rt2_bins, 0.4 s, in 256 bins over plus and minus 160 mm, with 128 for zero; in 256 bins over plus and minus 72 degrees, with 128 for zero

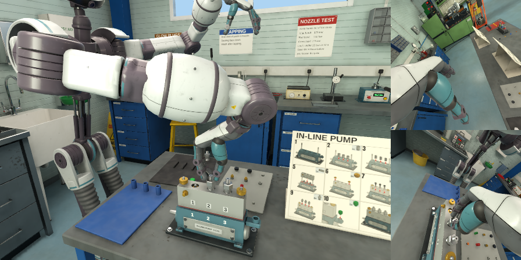R 687 -251 207, 0 0 -100, -95 32 0, 9, tips 21 43 153, 33 73 155, 9 72 154. L 637 371 631, -1 0 -100, -96 -27 1, 119, tips 21 14 152, 30 -130 154, 6 -130 154. Base. Camera 873 -817 540, -36 88 -32, 93 37 -3

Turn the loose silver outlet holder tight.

0 128 128 125 128 128 62 237 128 128 128 128 128 128 128 128 128 128 128 128 128 128 128 0 128 128 128 128 128 128 128 128 128 128 128 128
